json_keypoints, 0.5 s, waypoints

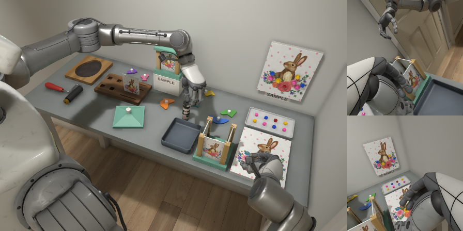R 571 -328 209, 25 70 -67, 94 -34 0, 30, tips 15 27 134, 25 74 135, 6 74 135, -11 74 131. L 671 5 182, -6 -3 -100, 19 98 -4, 14, tips 16 -35 134, 26 -66 136, 7 -66 135, -11 -43 71. Base. Camera 38 -484 892, 52 48 -71, 69 -72 3
{"right": {"points": [540.8, -411.4, 289.9, 547.8, -319.2, 209.4, 595.1, -336.4, 209.5], "thumb": [14.7, 27.3, 134.1], "index": [24.6, 73.7, 135.1], "middle": [6.4, 74.1, 134.9], "ring": [-11.2, 74.2, 131.4]}, "left": {"points": [677.5, 8.7, 302.2, 673.7, 21.9, 181.8, 667.3, -11.8, 183.2], "thumb": [16.0, -35.3, 134.3], "index": [25.8, -65.7, 135.8], "middle": [6.7, -65.9, 135.4], "ring": [-10.6, -43.2, 71.2]}, "base": [0.0, 0.0, 0.000]}

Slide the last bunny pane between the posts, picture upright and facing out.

{"right": {"points": [540.7, -411.3, 289.9, 547.7, -319.2, 209.3, 594.9, -336.4, 209.4], "thumb": [14.3, 27.4, 134.1], "index": [24.6, 73.3, 135.3], "middle": [6.4, 73.6, 135.4], "ring": [-11.2, 74.1, 131.4]}, "left": {"points": [664.9, 201.3, 301.7, 673.5, 213.4, 181.5, 650.3, 188.5, 182.1], "thumb": [15.8, -36.0, 134.3], "middle": [6.6, -65.2, 135.4], "ring": [-10.6, -43.2, 70.8]}}
